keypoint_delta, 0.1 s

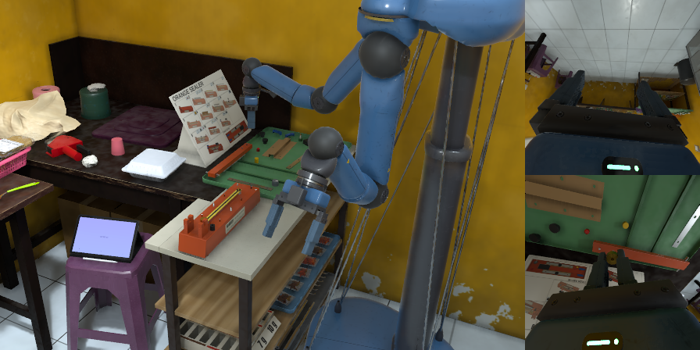R -29 781 1999, 0 100 0, -3 0 -100, 19. L 66 654 994, -35 83 -44, 78 0 -62, 94. Base. Camera 932, 1 45 89, 100 -2 0

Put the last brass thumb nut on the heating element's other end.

R496504450494501479506501519 L500500500 B500500500
